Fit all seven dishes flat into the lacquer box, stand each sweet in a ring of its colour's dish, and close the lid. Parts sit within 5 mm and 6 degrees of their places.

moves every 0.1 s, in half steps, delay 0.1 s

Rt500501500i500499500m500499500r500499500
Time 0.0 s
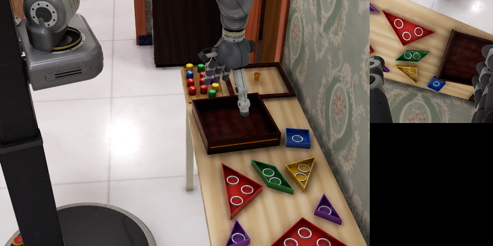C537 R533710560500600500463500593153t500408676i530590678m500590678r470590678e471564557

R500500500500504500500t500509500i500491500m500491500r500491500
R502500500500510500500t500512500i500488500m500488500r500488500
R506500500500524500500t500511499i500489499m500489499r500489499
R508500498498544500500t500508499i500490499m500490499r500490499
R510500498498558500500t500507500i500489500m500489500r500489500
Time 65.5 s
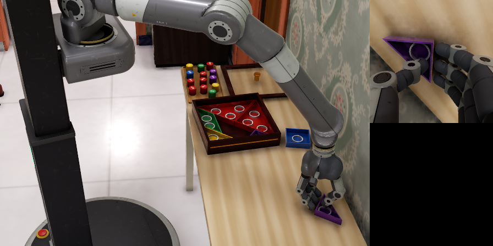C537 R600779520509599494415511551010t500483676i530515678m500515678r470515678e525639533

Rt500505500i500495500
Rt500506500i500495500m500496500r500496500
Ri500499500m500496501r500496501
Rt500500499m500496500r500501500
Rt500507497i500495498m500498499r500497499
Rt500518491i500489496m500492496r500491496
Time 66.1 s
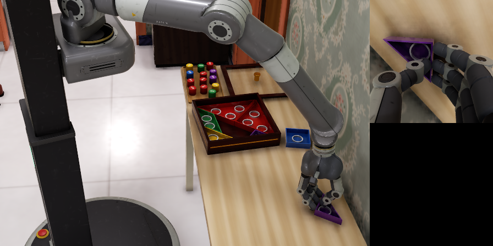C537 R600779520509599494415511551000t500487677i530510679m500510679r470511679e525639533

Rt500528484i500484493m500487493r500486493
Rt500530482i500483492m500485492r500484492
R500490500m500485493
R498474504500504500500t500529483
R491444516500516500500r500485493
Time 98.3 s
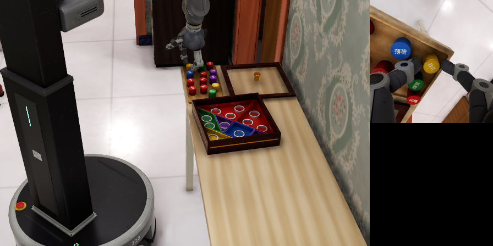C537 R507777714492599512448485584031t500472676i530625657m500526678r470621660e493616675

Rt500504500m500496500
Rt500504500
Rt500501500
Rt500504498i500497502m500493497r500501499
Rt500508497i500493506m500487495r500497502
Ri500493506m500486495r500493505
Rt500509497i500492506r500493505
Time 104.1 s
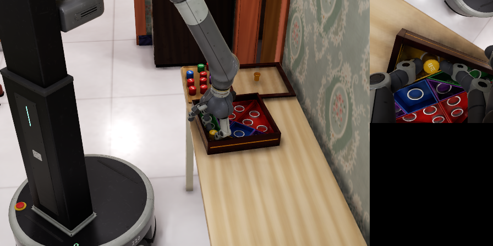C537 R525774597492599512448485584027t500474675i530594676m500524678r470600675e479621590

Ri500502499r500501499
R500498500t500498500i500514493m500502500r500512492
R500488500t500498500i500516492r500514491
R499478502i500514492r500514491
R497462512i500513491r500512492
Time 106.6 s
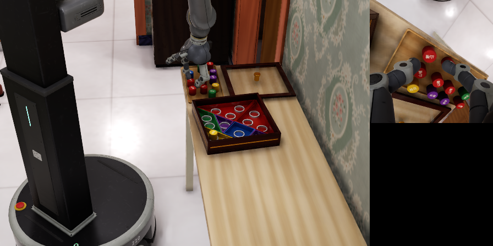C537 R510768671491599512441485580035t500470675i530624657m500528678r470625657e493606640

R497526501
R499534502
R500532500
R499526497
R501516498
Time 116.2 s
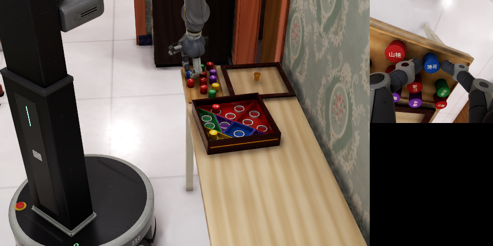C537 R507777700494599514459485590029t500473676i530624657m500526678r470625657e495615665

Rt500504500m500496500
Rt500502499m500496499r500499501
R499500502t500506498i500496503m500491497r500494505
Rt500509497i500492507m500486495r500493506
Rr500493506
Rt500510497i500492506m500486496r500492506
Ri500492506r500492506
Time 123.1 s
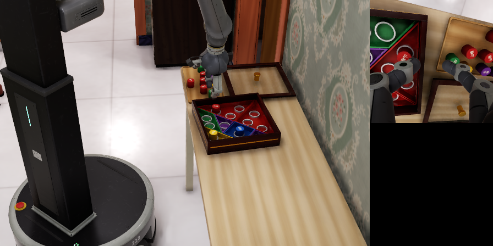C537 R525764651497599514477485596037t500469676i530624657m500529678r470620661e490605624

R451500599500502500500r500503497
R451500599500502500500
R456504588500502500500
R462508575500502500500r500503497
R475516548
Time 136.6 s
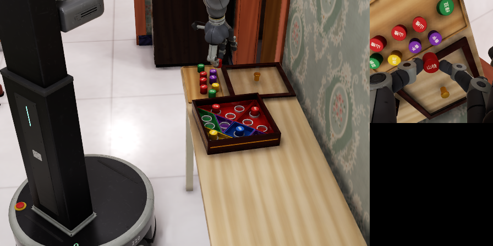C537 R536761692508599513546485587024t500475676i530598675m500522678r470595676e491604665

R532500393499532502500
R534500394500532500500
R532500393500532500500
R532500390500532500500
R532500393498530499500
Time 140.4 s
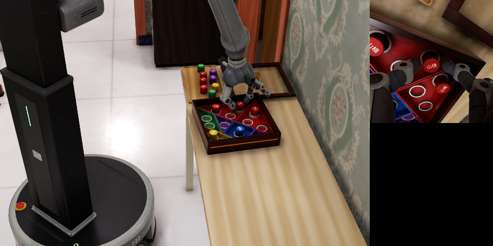C537 R552774640512599508584485552036t500470676i530610668m500528678r470608670e497618634

R488460526500512500500i500509493r500511491
R480450547500520500500i500506495r500508493
R467464571500532500500
R458484592500540500500r500505496
R456496600497544501500
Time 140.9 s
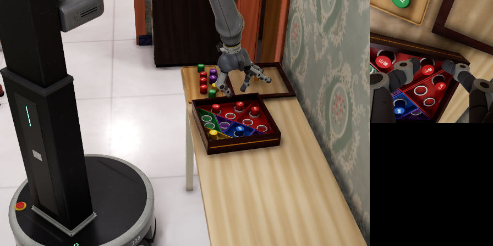C537 R547765650514599506592485537036t500469676i530624658m500528678r470620661e494608645

R455498602499544502500
R454498603500544500500
R454500603500546500500
R453502605500546500500
R453500605499544502500
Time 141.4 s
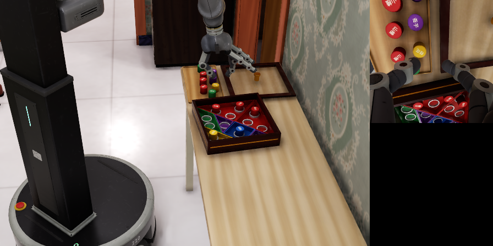C537 R535764678515599500599485495036t500469676i530624657m500528678r470625657e487604678

R454500603497544501500e429512628
R455500602498542499500e425516616
R458504592500538500500
R465510577500534500500
R477518552500522500500
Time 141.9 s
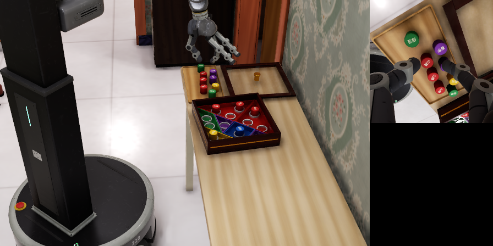C537 R522764706513599493588485455036t500469676i530624657m500528678r470625657e468608710

R488520526500510500500
R497512508500504500500
hold
R499500502
hold
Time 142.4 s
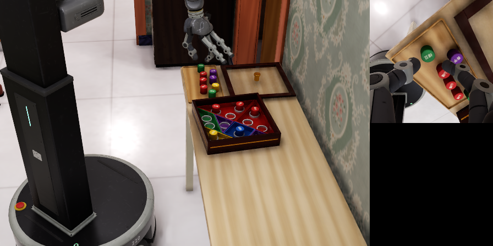C537 R519768713513599492582485445036t500469676i530624657m500528678r470625657e462613719

R500502500
R500512500
R500526500
R501532498
R502534497
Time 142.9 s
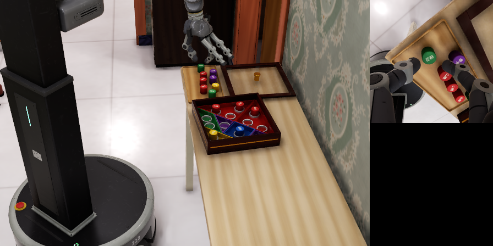C537 R519771713513599492582485445036t500469676i530624657m500528678r470625657e463615719

R501526498
R500518500
hold
hold
hold
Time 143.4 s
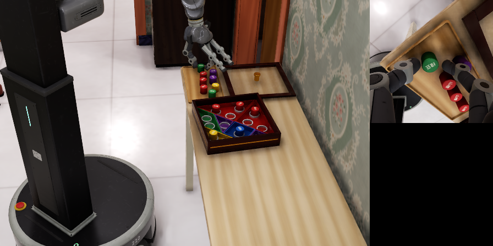C537 R519777713513599492582485445036t500469676i530624657m500528678r470625657e465621719

Rt500506500m500494500
hold
hold
Rt500506500m500494500
R499500502t500503499m500496499r500499501
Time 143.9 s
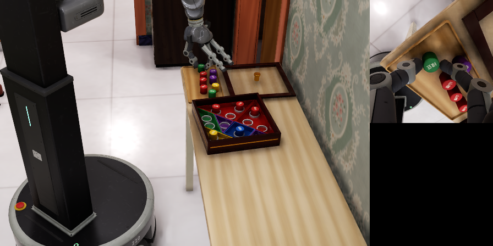C537 R519777713513599492582485445027t500474676i530624657m500524679r470625657e465621719

Rt500506498i500495504m500490497r500496504
Rt500509496i500493506m500485494r500493506
Ri500493506m500484494r500492507
Rt500511496i500492506m500484494r500490508
Ri500492506r500492506
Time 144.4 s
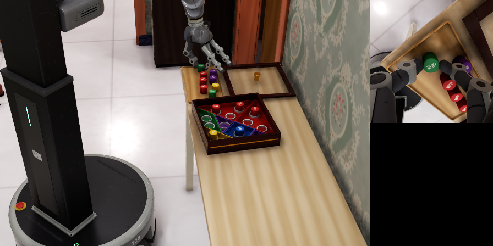C537 R519777713513599492582485445024t500475676i530618663m500522678r470617664e465621719

Ri500492506r500493505
Ri500492505
Ri500492505
R499494497i500492505r500498501
R499484497i500492504r500498501
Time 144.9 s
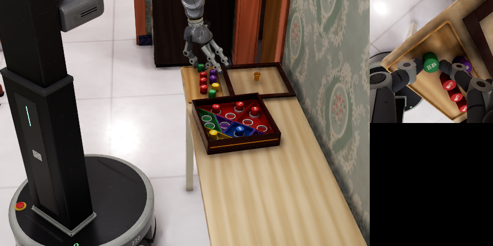C537 R519777713513599492582485445024t500475676i530606671m500522678r470609670e465621719

R501462484500502500500r500497502
R501436461500506500500r500496502
R503430431500512500500i500496502r500496502
R505446402500516500500
R505468387499516502500i500496502r500496502
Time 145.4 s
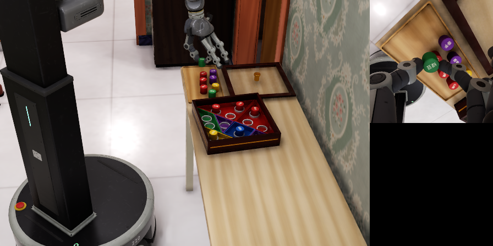C537 R519763702513599491579484440024t500475676i530597675m500522678r470603673e465608713

R505488383501518503500
R505498383501518503500r500496502
R505500380500518500500
R505500383498518499500
R504500382499518502500r500497501
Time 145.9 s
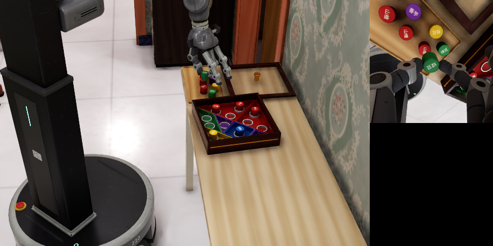C537 R521761669510599489567485428024t500475676i530595676m500522678r470599675e479600691

R505500383500518500500
R505500380500518500500
R505498380500518500500r500498501
R505498383500518500500
R505500387500518500500
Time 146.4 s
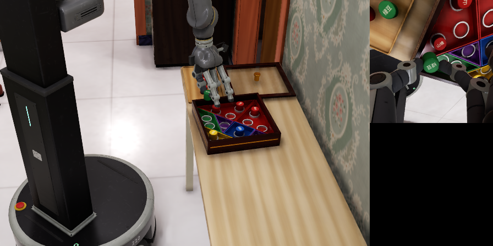C537 R522761636508599488554485417024t500475676i530595677m500522678r470596676e488599665

R504502396498516499500
R504506422498512499500
R502514456500508500500
R500516481
R502508494
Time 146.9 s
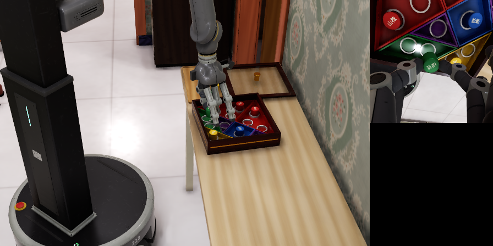C537 R523763615507599487544486411024t500475676i530595677m500522678r470595676e492602648

hold
hold
R497500501
R497506501
R500516500
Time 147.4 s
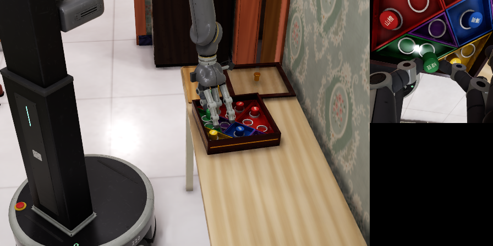C537 R523764614507599487544485411024t500475676i530595677m500522678r470595676e492603647

R500526500
R499532502
R499532502
R499530502
R500522500
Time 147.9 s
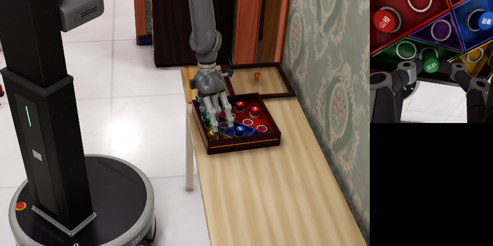C537 R523772615507599487544485411024t500475676i530595677m500522678r470595676e495609645

R500514500
R500508500
hold
hold
hold
Rt500505499m500492498
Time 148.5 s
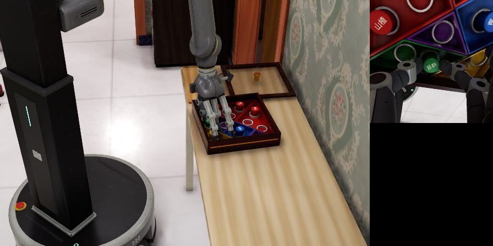C537 R523775614507599487544485411024t500475676i530595677m500522678r470595676e496612644

R500498500t500501500m500499500
Rt500498500m500501500
Rt500497500m500503500
Rt500496499m500503499
Rt500495500i500509496m500505500r500509496
Rt500497500i500517491m500504500r500517491
R500498500i500521487r500522486
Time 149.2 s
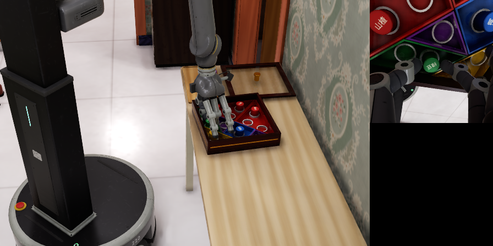C537 R523774614507599487544485411032t500471676i530596676m500526678r470596676e496612644

R499488502i500519487m500501500r500518487
R499474509500498500500i500513490r500512491
R499458532500494500500i500509493r500509493
R499452558500490500500i500504496
R497466588500486500500i500505496
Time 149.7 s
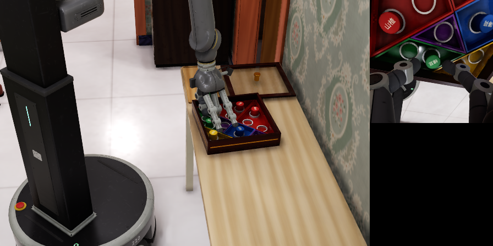C537 R522769618507599487546485412036t500470676i530620661m500529678r470622660e494607647

R495486606499482502500r500501499
R495496613499480502500
R497500617500480500500i500501499
R495500617500480500500
R495500617500480500500r500502498
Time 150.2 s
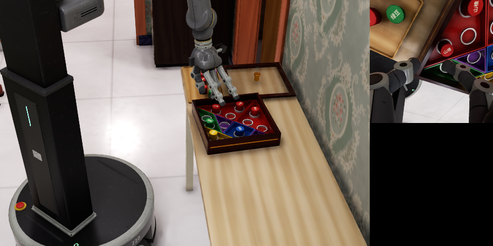C537 R522764646509599488560485421036t500470676i530625657m500529678r470623658e489602669

R496500618500478500500
R496502616500480500500
R496504607500482500500
R496508592500484500500
R498516560500488500500
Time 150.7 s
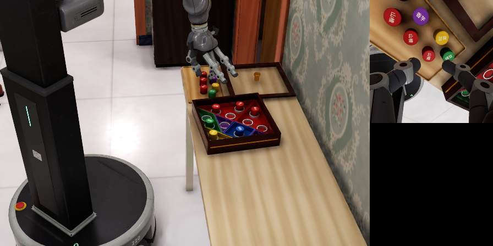C537 R520765678511599490574485434036t500470676i530625657m500529678r470623659e479604695

R500520531
R500514512r500503497
hold
hold
hold
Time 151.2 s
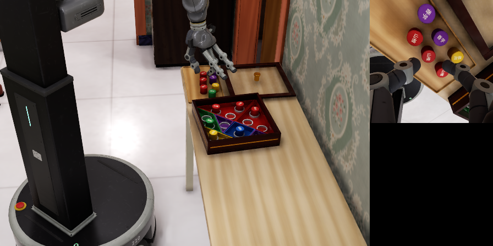C537 R520768687512599490577485438036t500470676i530625657m500529678r470623659e476608701

R501514498
R501526498
R501532498
R501532498
R500526500
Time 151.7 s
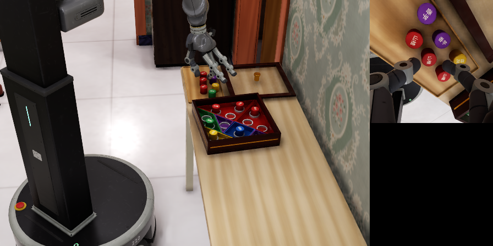C537 R520773687512599490577485438036t500470676i530625657m500529678r470622659e478612701

R500518500
R500508500
hold
hold
Rt500504500m500496500r500502498
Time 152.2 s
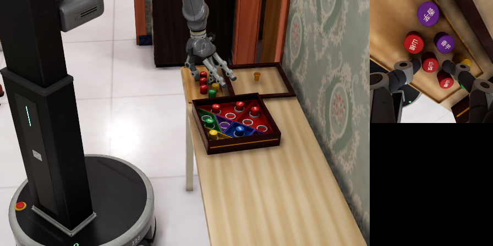C537 R520777687512599490577485438036t500470676i530625657m500529678r470622659e480615700

R500500500t500505500m500495500
Rt500505500m500495500
Rt500505500m500495500
Rt500505500m500495500
Rt500502499m500497499
Rt500505498i500496503m500491497r500501499
Rt500508497i500493506m500486495r500496503
Rt500509497i500493506m500485495r500493506
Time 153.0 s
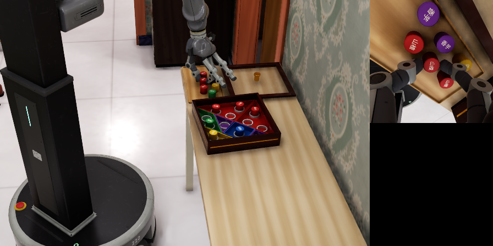C537 R520777687512599490577485438026t500475676i530624658m500523678r470621660e480615700

Rt500510497i500492506m500485495r500492506
Ri500492506r500494504
Ri500492506
Ri500492505r500494504
R500498500i500492505r500493504
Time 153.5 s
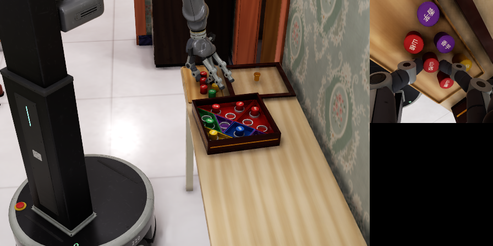C537 R520777687512599490577485438024t500475676i530612667m500522678r470610669e480615700

R500490500i500492505
R502478497i500492505
R512454481500502500500r500496502
R525434464500504500500i500496502r500496502
R540436437502508501500
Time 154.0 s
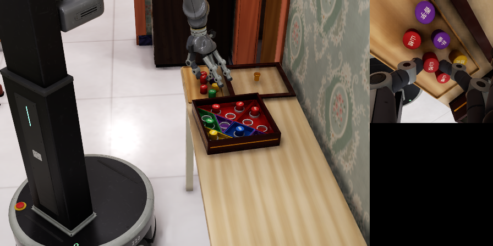C537 R521772685512599490577485438024t500475676i530601674m500522678r470602673e479611699

R552452417502510501500r500496502
R559474407500512500500i500499500
R560490408500512500500
R558500409500512500500i500498501r500498501
R560500405498512499500i500497501
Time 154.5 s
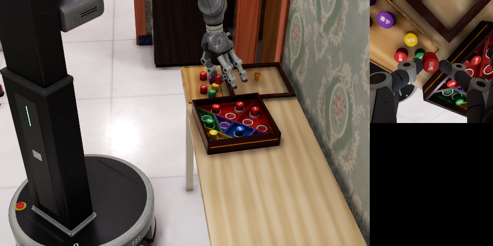C537 R535761663511599490570486430024t500475676i530598675m500522678r470597675e484605686

R560500405500512500500
R560498405500512500500
R560500405498512499500
R560500405498512499500
R560500408501514498500
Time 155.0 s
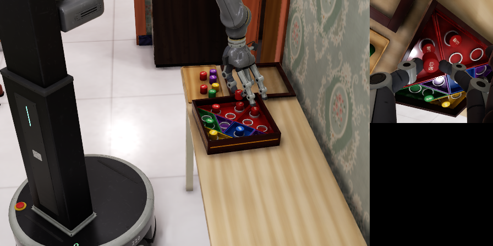C537 R552761637509599488562485423024t500475676i530595676m500522678r470596676e493613672

R558498409501512498500
R552500417498510499500
R545504429498510499500
R531512455
R517516477
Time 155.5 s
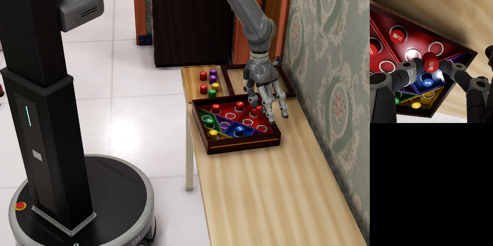C537 R567761613507599487553486416024t500475676i530595676m500522678r470596676e499626658

R506512494
hold
hold
R498498499501502498500
hold
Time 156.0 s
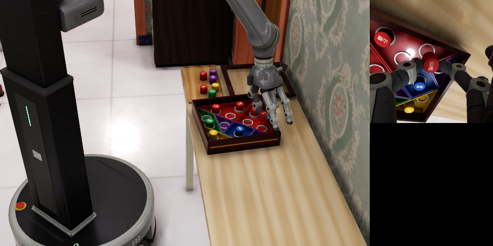C537 R569764610508599487552485416024t500475676i530595676m500522678r470596676e500629655

hold
R499512502
R499524502
R497530501
R498530499
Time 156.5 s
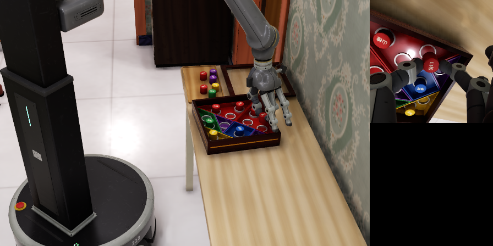C537 R569766610508599488552485416024t500475676i530595676m500522678r470596676e500631655

R498530499
R500526500
R500520500
R500512500
R502504501
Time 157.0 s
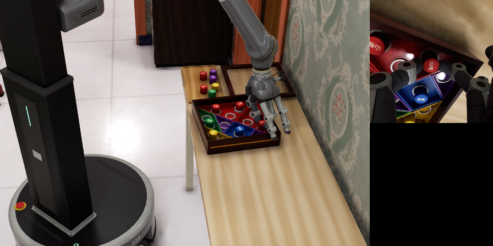C537 R568774610508599488551485415024t500475676i530595676m500522678r470596676e501637653

hold
hold
R499500502499500502500t500508498m500489497
R499498502t500503499m500496499
R500498500t500499500m500501500
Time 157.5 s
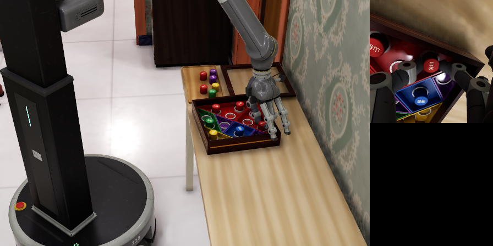C537 R569775610508599487551485416024t500475676i530595676m500522678r470596676e501638654

Rt500498500m500502500
Rt500496500m500503500
R499500497t500495500m500504500
Ri500514492m500504500r500514492
R499500502i500517491r500520488
